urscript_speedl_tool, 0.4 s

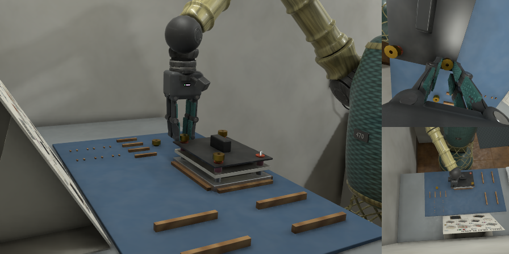R -15 253 961, 1 100 0, -91 1 -42, 26. Base. Camera 342, 1 24 97, 100 -3 0

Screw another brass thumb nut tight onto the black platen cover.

speedl(in_tool([0.027, -0.010, -0.001, 0.01, 0.00, 0.37]), a=5)
rq_move(213)
set_base([0.000, 0.000, 0.000])
